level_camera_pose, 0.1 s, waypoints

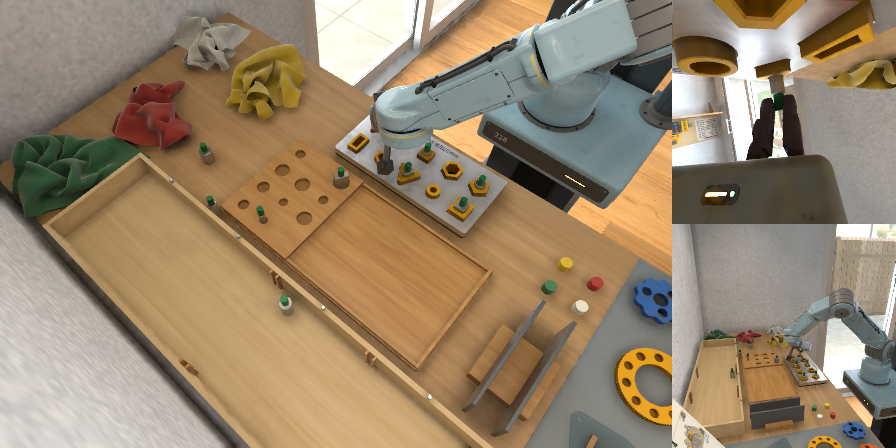R 61 668 627, -15 70 69, -97 1 -22, 10. Base. Camera 737, -3 87 50, 100 3 0
R515667407485570569403501478010 B500500500

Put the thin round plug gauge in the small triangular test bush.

R515670407485571569403501478000
